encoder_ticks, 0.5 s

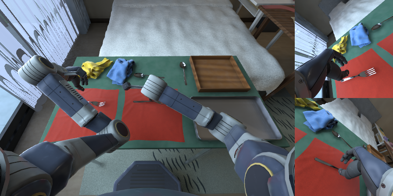R joints 16 42 -72 101 7 -97 65, 452 -20 863, 1 -1 -100, 99 -10 1, 23, tips 15 28 125, 23 65 125, 6 66 125, -10 40 66, -21 39 60. L joints -24 40 57 109 -13 -100 -41, 464 300 923, 0 0 -100, -100 -1 0, 20, tips 15 -30 125, 24 -64 126, 6 -64 125, -10 -40 66, -22 -39 60. Torso joints 550. Base. Head 0 57. Camera 73 0 1402, 56 0 -83, 0 -100 0
2233,2525,1229,3193,2132,943,2785,23,15,28,125,23,65,125,6,66,125,-10,40,66,-21,39,60,1774,2499,2694,3291,1901,905,1587,20,15,-30,125,24,-64,126,6,-64,125,-10,-40,66,-22,-39,60,550,0,0,2048,2047,2699

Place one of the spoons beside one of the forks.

2232,2526,1231,3188,2135,948,2784,23,15,28,124,24,66,126,6,65,125,-10,40,66,-21,39,60,1773,2499,2693,3287,1899,908,1589,19,15,-30,125,24,-64,126,6,-64,126,-10,-40,66,-21,-39,59,550,64,0,2048,2047,2699
